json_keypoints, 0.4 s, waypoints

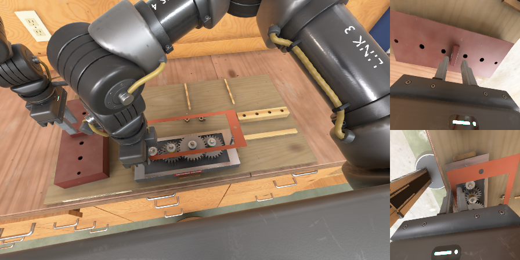R 329 85 141, 1 0 -100, 100 0 1, 11. L 480 307 126, 0 1 -100, -99 -11 0, 31. Base. Head -9 57. Camera 119 -11 563, 54 -9 -84, -16 -99 0
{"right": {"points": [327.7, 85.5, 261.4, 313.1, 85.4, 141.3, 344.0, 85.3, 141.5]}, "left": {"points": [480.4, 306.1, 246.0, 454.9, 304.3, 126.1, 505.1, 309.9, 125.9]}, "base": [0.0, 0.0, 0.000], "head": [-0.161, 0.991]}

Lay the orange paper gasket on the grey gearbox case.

{"right": {"points": [313.6, 92.9, 248.5, 304.1, 93.0, 128.5, 324.3, 92.9, 128.5]}, "left": {"points": [480.7, 306.0, 246.0, 455.2, 304.1, 126.1, 505.5, 309.7, 126.0]}}
